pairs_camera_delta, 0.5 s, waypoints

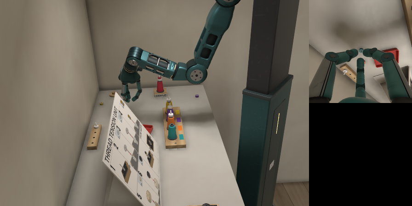R -114 -23 1535, -1 88 48, 47 43 -77, 14, tips 0 -15 152, 13 8 153, -14 8 152. Base. Camera 822, -6 -88 -48

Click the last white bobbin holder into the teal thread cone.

position x=-143 y=+84 z=-60 rotation rx=+0.2 ry=-17.4 rz=-6.8 thumb thumb_x=+0 thumb_y=+0 thumb_z=+0 index index_x=+0 index_y=+0 index_z=+0 middle middle_x=+0 middle_y=+0 middle_z=+0 | base forward=+0 left=+0 turn_left=+0.0
